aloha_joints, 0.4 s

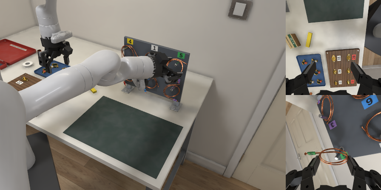R joints 83 60 58 64 19 21 84, 659 260 261, 93 19 -31, -7 93 36, 69. L joints -5 7 46 113 -5 63 -66, 285 561 187, 0 0 -100, -87 -50 1, 85. Camera 205 -308 687, 39 68 -62, 88 -47 5
[-0.086, 0.121, 0.805, 1.964, -0.096, 1.101, -1.159, 1.00, 1.446, 1.055, 1.010, 1.116, 0.340, 0.362, 1.472, 0.80]

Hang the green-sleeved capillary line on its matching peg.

[-0.086, 0.120, 0.805, 1.964, -0.096, 1.101, -1.158, 1.00, 1.372, 1.113, 0.963, 0.980, 0.329, 0.414, 1.481, 1.00]
